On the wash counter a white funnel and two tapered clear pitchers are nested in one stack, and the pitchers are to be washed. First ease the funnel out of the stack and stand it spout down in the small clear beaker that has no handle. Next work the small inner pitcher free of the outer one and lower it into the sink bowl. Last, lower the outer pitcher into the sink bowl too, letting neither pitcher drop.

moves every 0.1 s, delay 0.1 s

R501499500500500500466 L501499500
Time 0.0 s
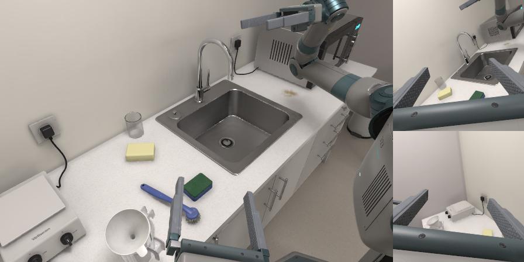C541 R536563437407507464468529590128e611628507 L506604329500507600596529498128e540667223

R498503501500501499500
R491510503501502498500
R481521506501504496500
R470533509502507494500
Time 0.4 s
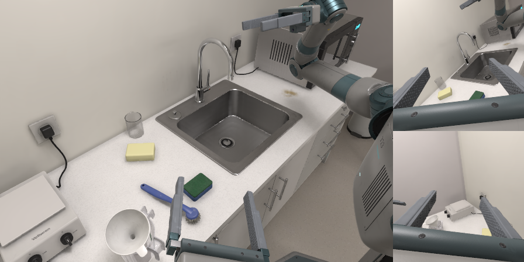C541 R535565438407508465469529590094e611629507 L506604329500507600596529498128e540667224

R461543511503509492500
R455549513503510491500
R452552514503511490500
R451553515503511490500
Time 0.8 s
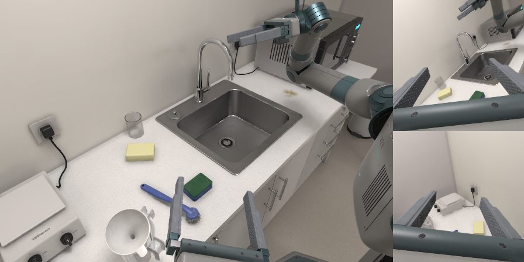C541 R522578442405517474480529594094e608633505 L506604329500507600596529498128e540667224

R451553515504511490500
R452554515504511490500
R452554515504511490500
R452554515504511490500
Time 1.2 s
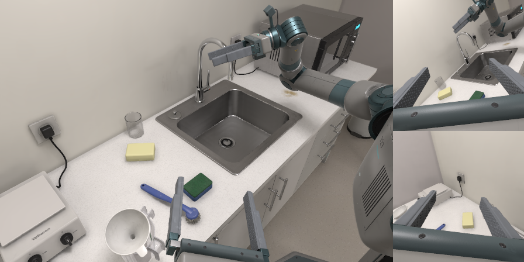C541 R506595446405528486494527596094e602639502 L506604329500507600596529498128e540667223

R452554515504511490500
R452554515503512490500
R452554515503512490500
R453553515503512490500
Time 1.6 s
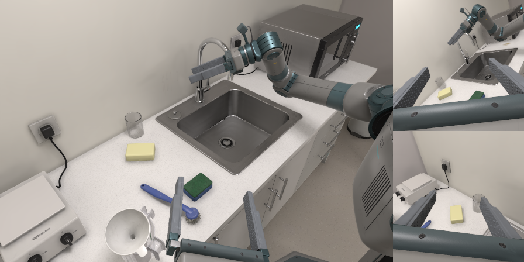C541 R490612451408539498508523597094e595645496 L506604329500507600596529498128e540667223

R453553515504511490500
R453552516504511490500
R453552516504511490500
R453552516504511490500
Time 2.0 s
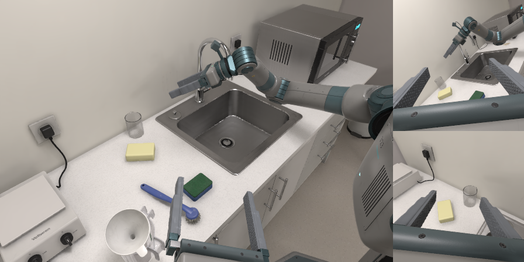C541 R475630456414549511522518596094e586650490 L506604329500507600596529498128e540667223

R453552515504511490500
R453552515503511490500
R453552515503511491500 L502499500
R454552515503511491500e466498470
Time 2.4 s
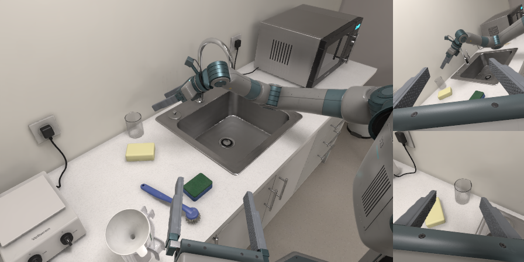C541 R459646461422558523535511593094e577652481 L506604329500507600596529498128e540667223

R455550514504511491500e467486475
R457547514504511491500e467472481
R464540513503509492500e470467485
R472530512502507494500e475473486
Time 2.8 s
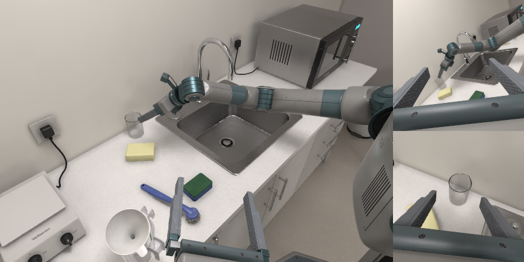C541 R445663465431565534546503589094e566649473 L506604329500507600596529498128e541667223

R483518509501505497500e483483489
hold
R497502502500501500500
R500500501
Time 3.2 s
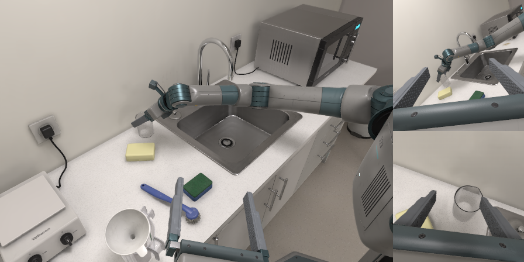C541 R439670467436567538551500586094e560643470 L506604329500507600596529498128e541667223

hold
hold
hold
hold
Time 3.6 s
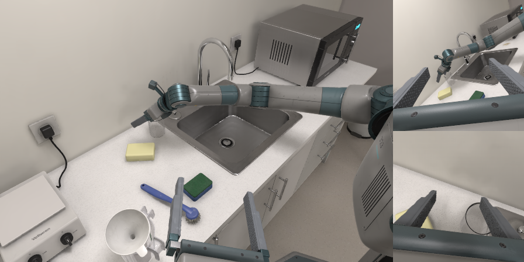C541 R439670467436567538551500586094e560642470 L506604329500507600596529498128e541667223

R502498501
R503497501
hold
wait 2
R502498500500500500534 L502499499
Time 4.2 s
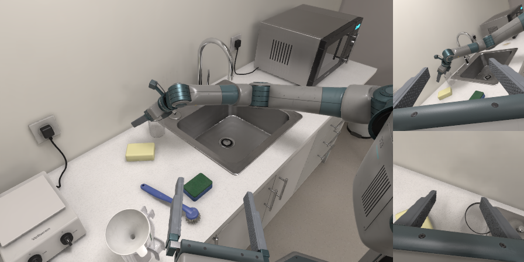C541 R439669467436567538551500586094e560642470 L506604329500507600596529498128e541667223

R503495493500499500500 L502499493500497499500
R504489484501498500500 L501499485499494498500
R507481470502496499500 L501499472499489496500
R509474457503494499500 L501500460498485494500
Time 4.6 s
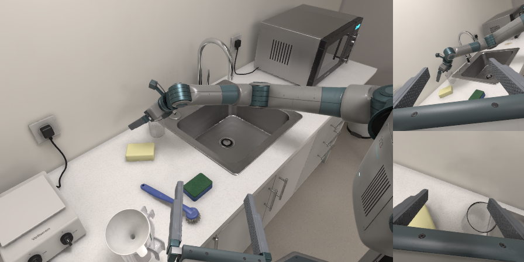C541 R439668465436567538550499587128e560642470 L506604326497507600596527501128e542667222

R510469447503493498500 L502500451498482492500
R511467441503493498500 L501500447498480492500
R511468439503492498500e482480485 L501500446497480492500
R512469437504492498500e482475485 L501500445497480492500
